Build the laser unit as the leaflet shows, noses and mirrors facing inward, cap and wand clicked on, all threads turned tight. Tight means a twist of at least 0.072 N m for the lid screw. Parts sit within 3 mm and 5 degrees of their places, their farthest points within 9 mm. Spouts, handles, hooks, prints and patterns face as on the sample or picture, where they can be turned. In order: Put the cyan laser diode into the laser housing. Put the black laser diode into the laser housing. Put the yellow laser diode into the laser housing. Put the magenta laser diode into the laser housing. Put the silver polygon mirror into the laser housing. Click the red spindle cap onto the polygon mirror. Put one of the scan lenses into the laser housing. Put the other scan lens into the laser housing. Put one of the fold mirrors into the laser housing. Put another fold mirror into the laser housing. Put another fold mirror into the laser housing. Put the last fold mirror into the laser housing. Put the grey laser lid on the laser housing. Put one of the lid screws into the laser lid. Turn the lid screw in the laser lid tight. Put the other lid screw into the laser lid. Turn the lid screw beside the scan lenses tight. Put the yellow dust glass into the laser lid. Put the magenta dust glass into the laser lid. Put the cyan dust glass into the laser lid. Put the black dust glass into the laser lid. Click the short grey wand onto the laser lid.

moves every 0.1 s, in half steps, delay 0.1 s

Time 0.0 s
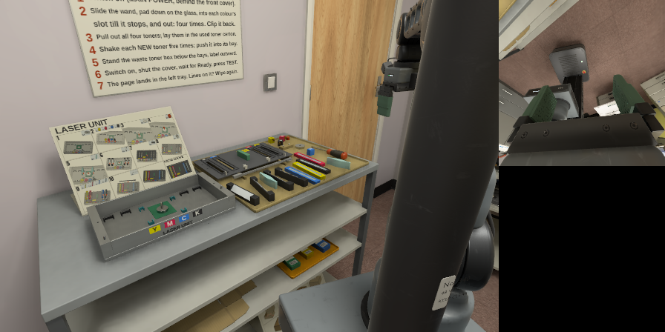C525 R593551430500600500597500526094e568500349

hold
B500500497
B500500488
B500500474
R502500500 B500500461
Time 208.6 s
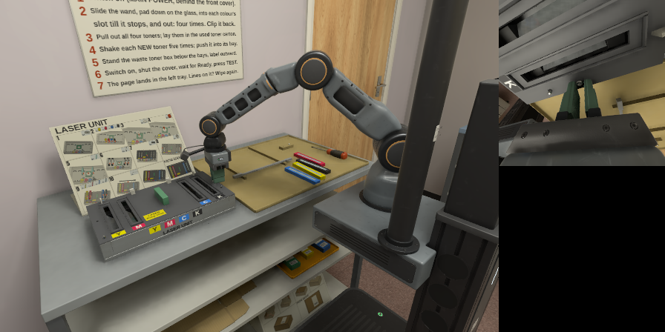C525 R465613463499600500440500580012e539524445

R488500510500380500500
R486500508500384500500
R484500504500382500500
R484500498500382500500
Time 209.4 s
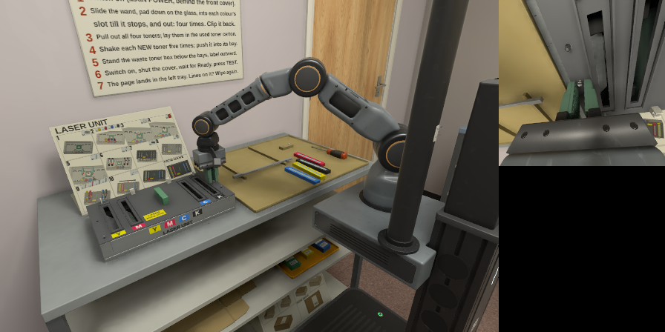C525 R460613463500600500418500443012e535528446

R500500500
R500500500500500500500
hold
R504500500500526500500
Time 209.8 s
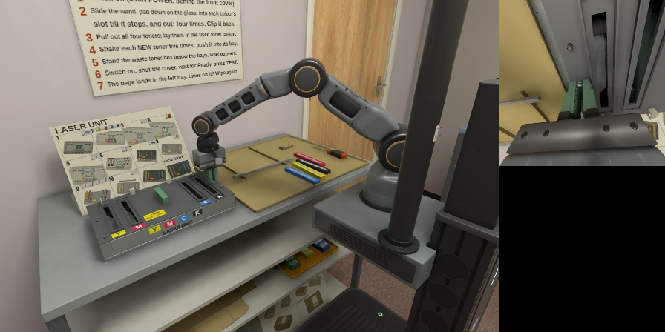C525 R460613463500600500418500443008e535528446

R508500502500574500500
R512500502500606500500
R514500500500614500500
R514500498500618500500
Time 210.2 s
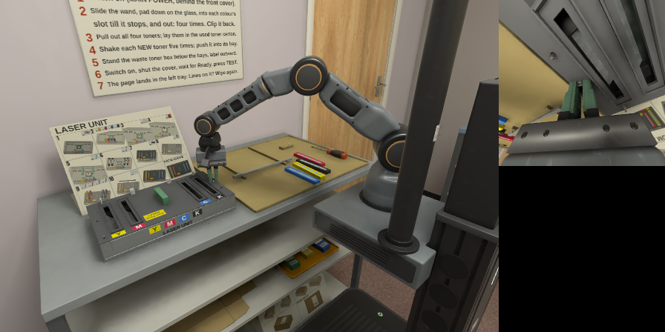C525 R462613464500600500400500508008e537527446

R512500494500618500500
R510500492500618500500
R508500490500616500500
R506500488500618502500
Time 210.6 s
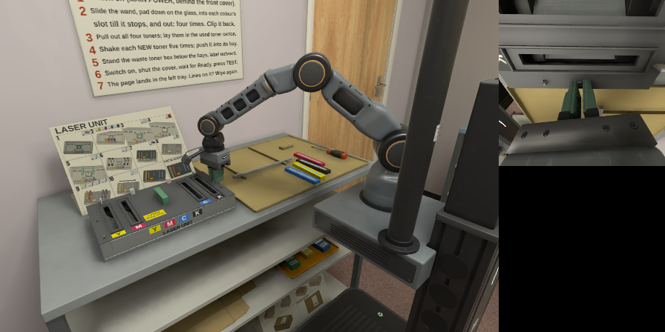C525 R465613462500600500444500583008e538525445

R502500486500618502500
R498500486500618500500
R496500486500618500500
R492500486500618502500
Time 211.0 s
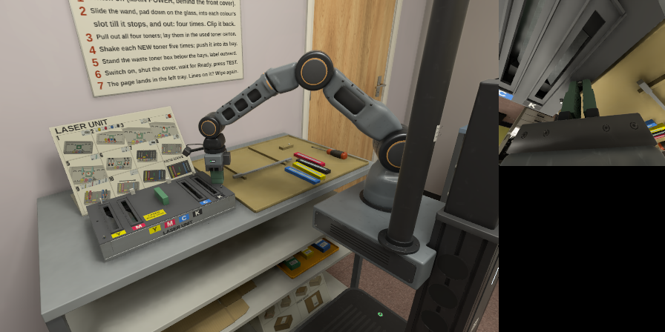C525 R465613459500600500528500596008e538524444

R490500488500618502500
R490500492500592502500
R494500498500542502500
hold
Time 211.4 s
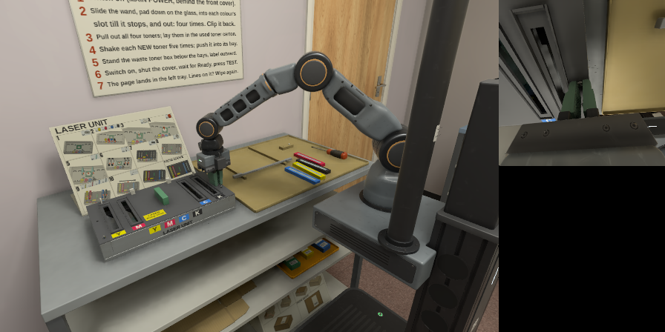C525 R464613457500600500580500560008e538524443

hold
R498500502500500500510
R498500502500500500503
R500500502500490500500
R506500504500450500500
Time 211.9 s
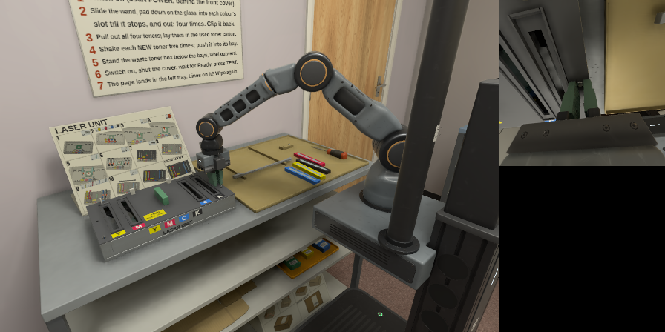C525 R464613458500600500579500562017e538524443

R508500506500406500500
R508498510500386500500
R506498516498382500500
R502500516498380500500
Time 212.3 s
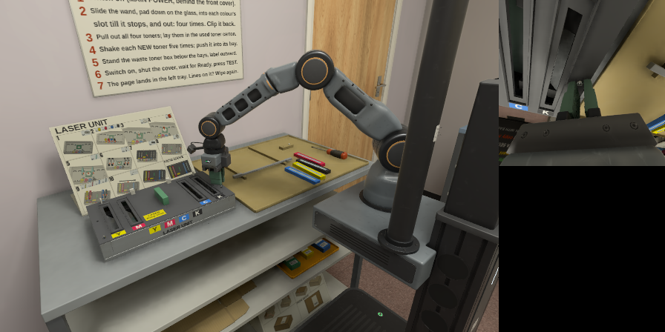C525 R466613460500600500513500599011e539523444

R498500516500382500500
R494500516500384500500
R492500514500384500500
R488500512500384500500
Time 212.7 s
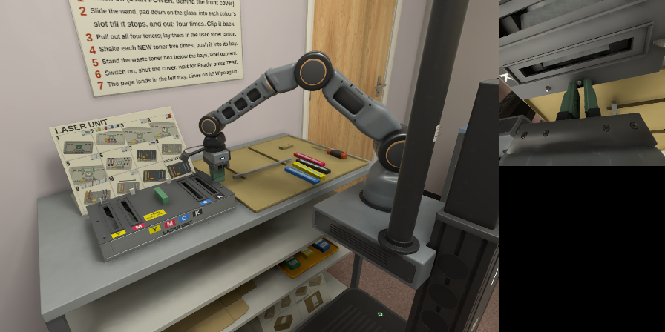C525 R465613463500600500431500572011e538525446

R486500508500382500500
R484500504500380500500
R484500502500382500500
R486500496500384502500
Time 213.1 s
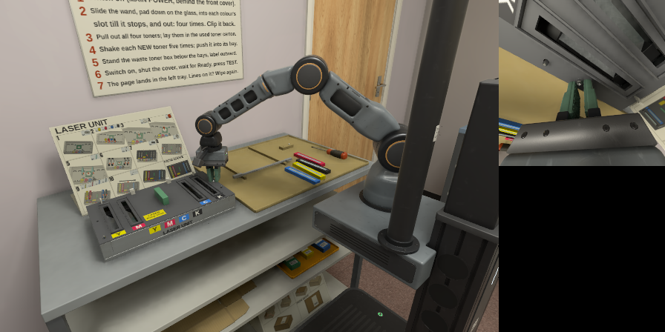C525 R461613464500600500400500492011e536527446

R488500490500390502489
R494500492500430500500
R498500498
R500500500500496500500
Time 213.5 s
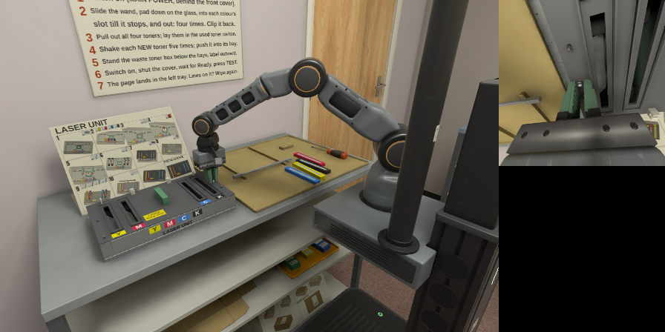C525 R460613463500600500418500443009e535528446

hold
hold
R502500500500510500500
R506500502500550500500
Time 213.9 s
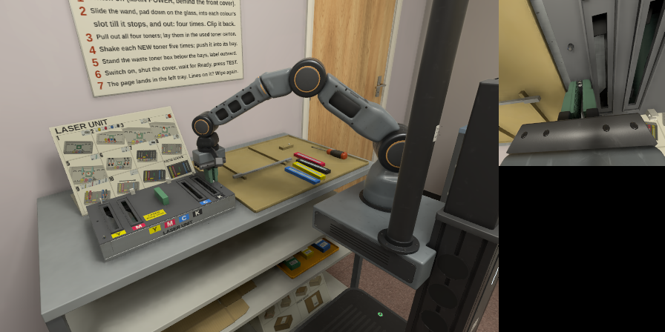C525 R460613463500600500417500445008e535528446

R510500504500594500500
R512500502500612500500
R514500500500616500500
R512500496500618500500
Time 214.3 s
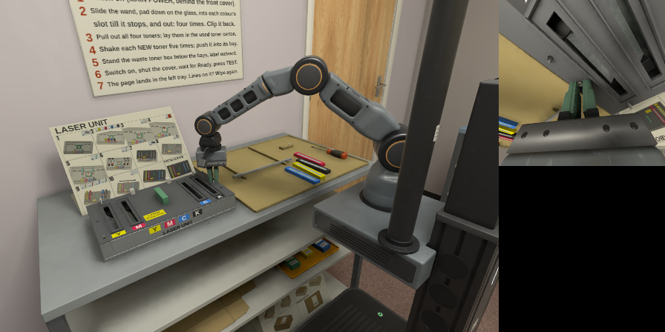C525 R463613464500600500402500520008e537526446

R512500494500618500500
R510500490500616500500
R508500488500618500500
R504500488500618500500
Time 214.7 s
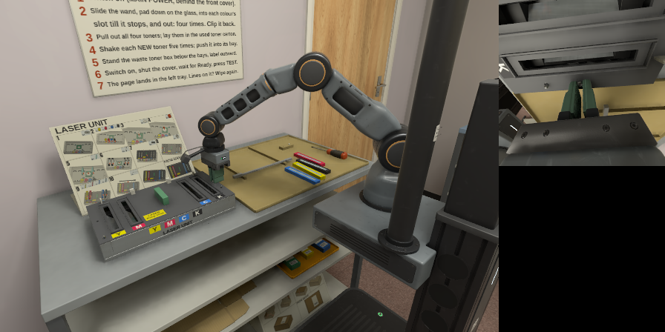C525 R465613462500600500453500589008e538524445

R502500486500616500500
R498500486500616500500
R496500486500618500500
R492500488500618502500
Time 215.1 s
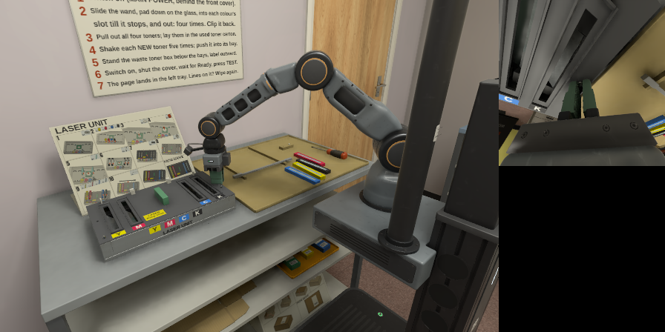C525 R465613459500600500539500592008e538524444

R490500490500610502500
R492500494500566502500
R496500498500522500500
hold
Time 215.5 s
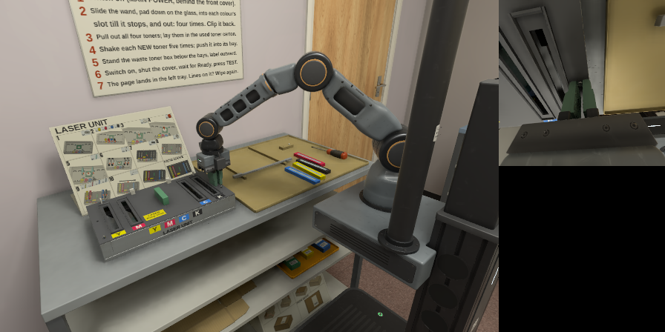C525 R464613457500600500580500560008e538524443

hold
R498500502500500502510
R498500502500500502504
R500500502500490500500
R506498504500450500500
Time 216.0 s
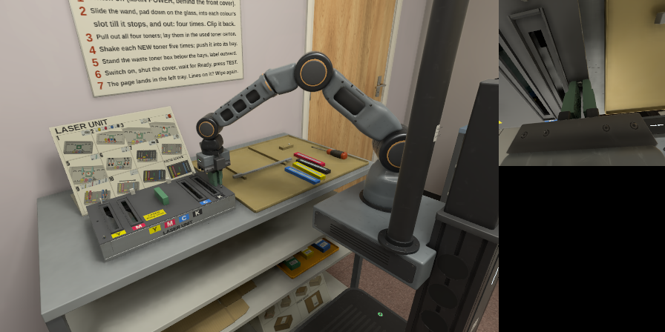C525 R464613457500600500580500560008e538524443

R510498508500406500500
R510500512500388500500
R506500516500384500500
R502500516500382500500
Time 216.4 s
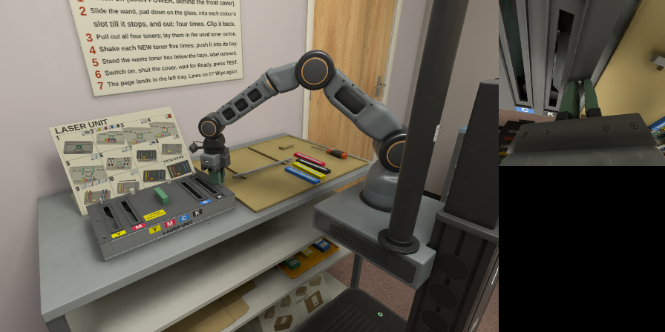C525 R466613459500600500523500597012e539523444

R498500516500384500500
R494500516500382500500
R492500514500380500500
R488500510500382500500
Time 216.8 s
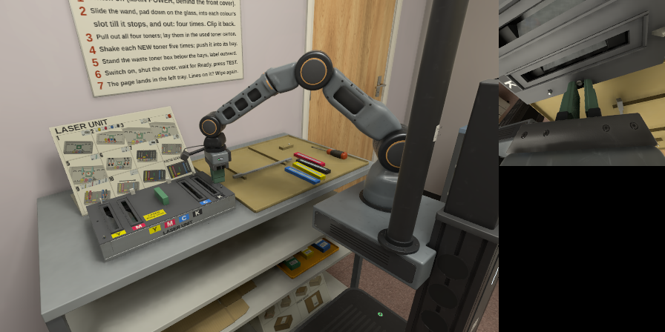C525 R465613463499600500439500580012e538524446

R486500508500382500500
R484500506502382500500
R484500502502384500500
R486500496500382500500
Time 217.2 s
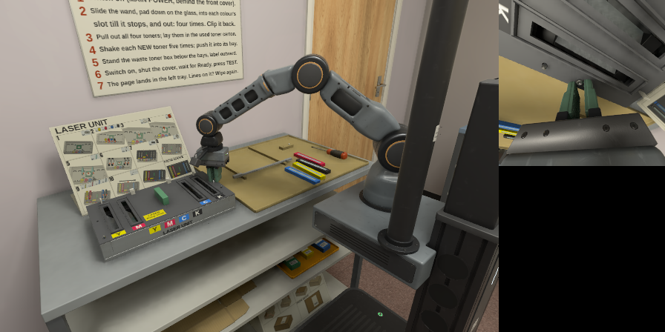C525 R462613464500600500400500504012e536527446

R488500492500390500488
R494500492500432500500
R498500496500476500500
hold
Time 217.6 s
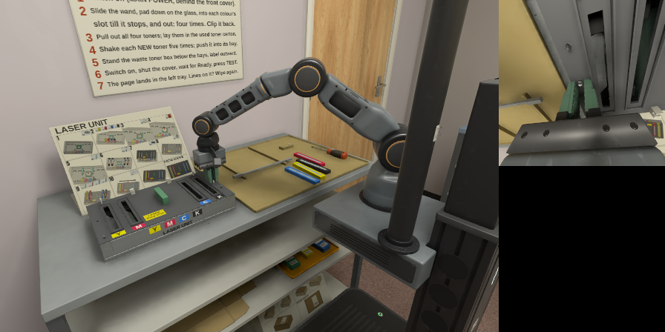C525 R460613463500600500418500443009e535528446

hold
hold
R500500502500508500500
R504500502500548500500
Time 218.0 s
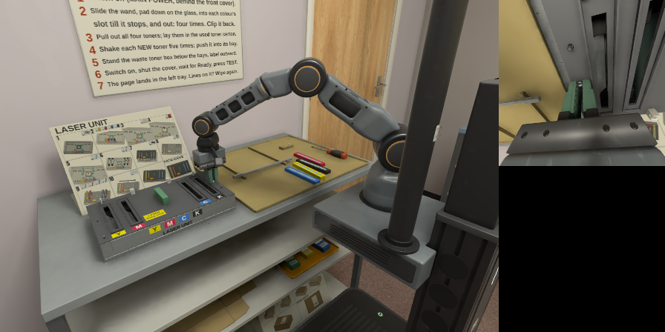C525 R460613463500600500417500445008e535528446

R510500504500594500500
R512500502500614500500
R514500500500616500500
R512500496500618500500
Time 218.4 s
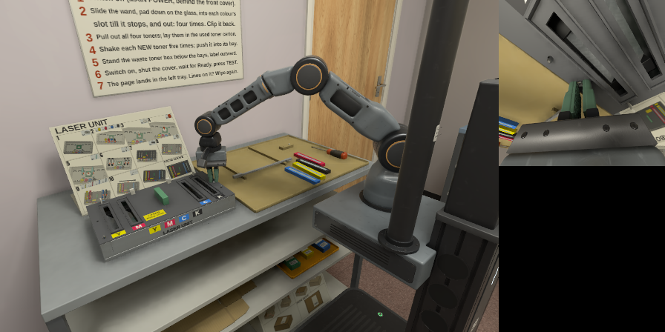C525 R463613464500600500402500519008e537526446

R512500494500618500500
R510500492500616500500
R508500490500616500500
R504500488500618500500
